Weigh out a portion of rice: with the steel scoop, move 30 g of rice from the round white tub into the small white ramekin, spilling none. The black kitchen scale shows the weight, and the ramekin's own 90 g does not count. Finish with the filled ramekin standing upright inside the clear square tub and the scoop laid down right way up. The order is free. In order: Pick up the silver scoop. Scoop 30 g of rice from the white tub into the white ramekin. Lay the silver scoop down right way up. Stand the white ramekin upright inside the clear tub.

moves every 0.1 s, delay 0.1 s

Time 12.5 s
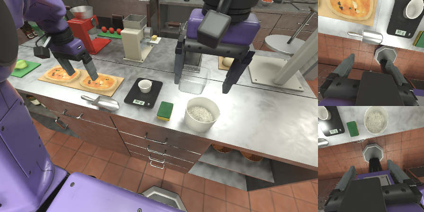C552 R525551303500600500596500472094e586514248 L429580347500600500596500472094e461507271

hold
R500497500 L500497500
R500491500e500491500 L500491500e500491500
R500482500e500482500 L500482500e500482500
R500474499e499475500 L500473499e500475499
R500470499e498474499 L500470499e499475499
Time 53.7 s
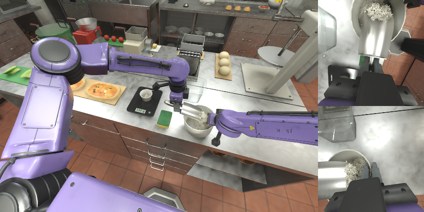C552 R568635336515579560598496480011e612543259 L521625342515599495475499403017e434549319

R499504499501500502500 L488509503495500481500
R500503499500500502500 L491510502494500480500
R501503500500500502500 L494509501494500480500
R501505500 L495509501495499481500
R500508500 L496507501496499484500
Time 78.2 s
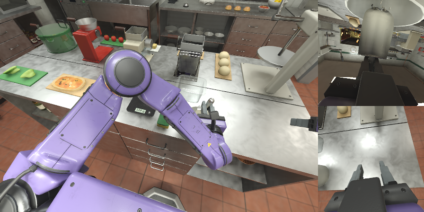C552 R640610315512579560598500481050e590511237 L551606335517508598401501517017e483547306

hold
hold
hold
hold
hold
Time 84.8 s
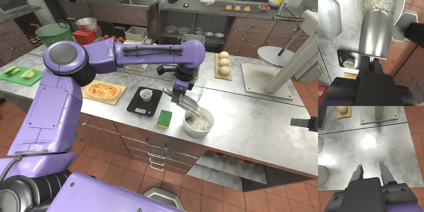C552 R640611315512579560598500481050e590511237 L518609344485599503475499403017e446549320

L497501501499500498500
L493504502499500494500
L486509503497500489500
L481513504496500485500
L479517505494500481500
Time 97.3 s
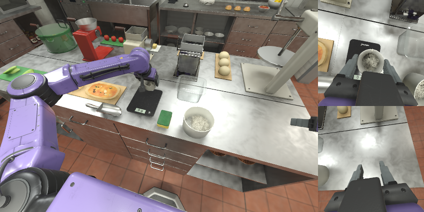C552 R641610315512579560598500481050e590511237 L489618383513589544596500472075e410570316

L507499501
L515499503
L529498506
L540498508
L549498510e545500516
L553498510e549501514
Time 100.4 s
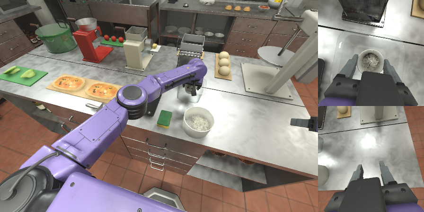C552 R640611315512579560598500481050e590511237 L550638395513589544596500471075e480580315

L500517499
L500513499
L499509500
L499505500
L500503500
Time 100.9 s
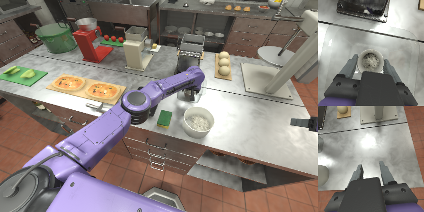C552 R640611315512579560598500481050e590511237 L550646394513589544596500471075e482585313

hold
hold
hold
L500500500500500500511
hold
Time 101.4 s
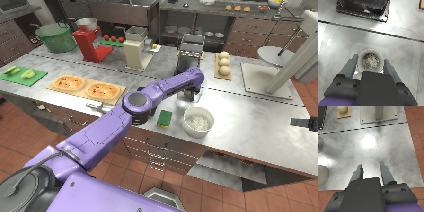C552 R641611315512579560598500481050e590511237 L550647395513589544596500472075e483585313

hold
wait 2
L500496499
L500491499
L499482499e488493507
L498475499e487490509
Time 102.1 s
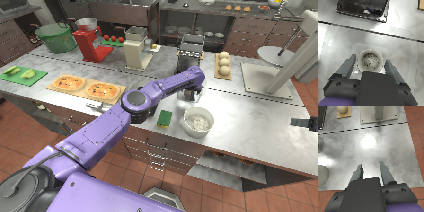C552 R640611315512579560598500481050e590511237 L550644394513589544596500472086e481583314

L498469499e487487508
L498468498
L495466496
L489466494
L477462491
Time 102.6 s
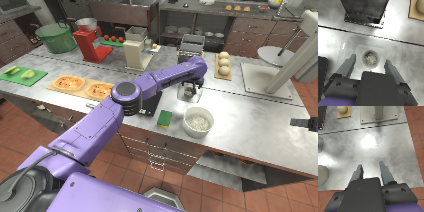C552 R640611315512579560598500481050e590511237 L548629393513588545596500472086e473576319

L465461488e447477517
L455461486e439478514
L450464484e438482509
L445471484e437484504
L442479484e436489499
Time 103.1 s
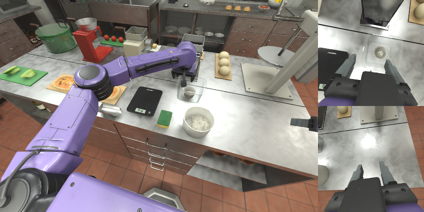C552 R641610315512579560598500481050e590511237 L529612386514588545596500471086e446566324

L439485485e436493494
L438488486e438495489
L438489487e441497485
L442490487e447500483
L454492489e459499484
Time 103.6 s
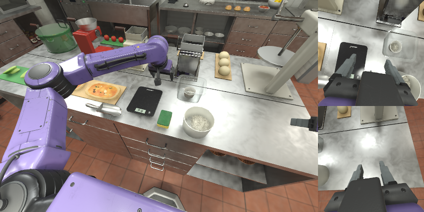C552 R641610315512579560598500481050e590511237 L501606380514588545596499471086e418564319

L468495492e473500488
L484498497
L494500499
hold
hold
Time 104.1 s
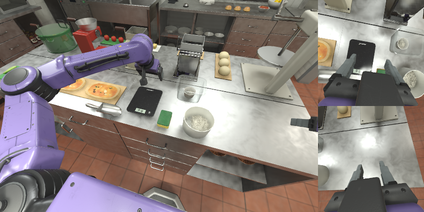C552 R641610315512579560598500481050e590511237 L493604378514588545596500471086e411564316

hold
hold
hold
hold
hold
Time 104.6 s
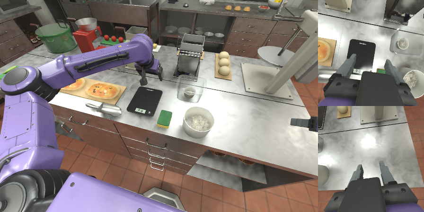C552 R641610315512579560598500481050e590511237 L493604378513589544596500472086e411564316

hold
hold
hold
hold
hold
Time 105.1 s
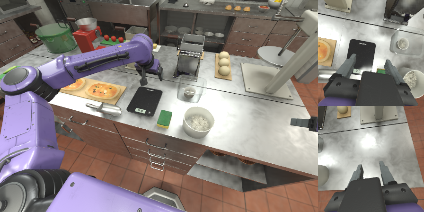C552 R640610315512579560598500481050e590511237 L493604378513589544596500472086e411564316

done
